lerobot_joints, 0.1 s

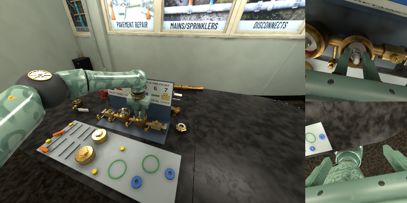R joints 160 61 -95 116 -111 156 -168, 339 -285 408, 0 -1 -100, -25 -97 0, 110. L joints 114 14 -114 63 135 -91 59, 638 119 95, -1 1 -100, -22 -98 -1, 27. Torso joints 202. Base. Head 6 36. Camera 216 8 500, 80 8 -59, 10 -100 0
{"right_j1.pos": 160.4, "right_j2.pos": 61.3, "right_j3.pos": -94.8, "right_j4.pos": 115.9, "right_j5.pos": -111.3, "right_j6.pos": 156.4, "right_j7.pos": -168.2, "right_grip.pos": 100, "left_j1.pos": 114.0, "left_j2.pos": 14.4, "left_j3.pos": -113.7, "left_j4.pos": 62.9, "left_j5.pos": 134.9, "left_j6.pos": -90.7, "left_j7.pos": 58.5, "left_grip.pos": 24, "t1.pos": 201.8, "forward.pos": 0.0, "left.pos": 0.0, "turn_left.pos": 0.0, "pan.pos": 5.7, "tilt.pos": 36.0}

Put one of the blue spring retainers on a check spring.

{"right_j1.pos": 160.4, "right_j2.pos": 61.3, "right_j3.pos": -94.8, "right_j4.pos": 115.9, "right_j5.pos": -111.3, "right_j6.pos": 156.4, "right_j7.pos": -168.2, "right_grip.pos": 100, "left_j1.pos": 114.8, "left_j2.pos": 14.6, "left_j3.pos": -113.6, "left_j4.pos": 63.2, "left_j5.pos": 135.5, "left_j6.pos": -91.5, "left_j7.pos": 58.9, "left_grip.pos": 24, "t1.pos": 201.8, "forward.pos": 0.1, "left.pos": -0.1, "turn_left.pos": 0.0, "pan.pos": 5.6, "tilt.pos": 36.0}
